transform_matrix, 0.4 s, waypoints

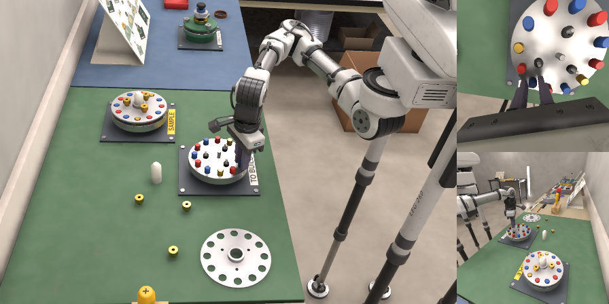R 576 10 925, -1 0 -100, 41 -91 0, 21. Base. Camera 743 895 1729, -11 -75 -65, -99 7 8
matrix: 0.911 0.413 -0.006 0.576 0.413 -0.911 -0.004 0.010 -0.007 0.002 -1.000 0.925; gripper: 0.021
base: 0.000 0.000 0.000

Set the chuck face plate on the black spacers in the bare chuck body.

matrix: 0.911 0.412 -0.007 0.575 0.412 -0.911 -0.004 0.012 -0.008 0.001 -1.000 0.938; gripper: 0.027
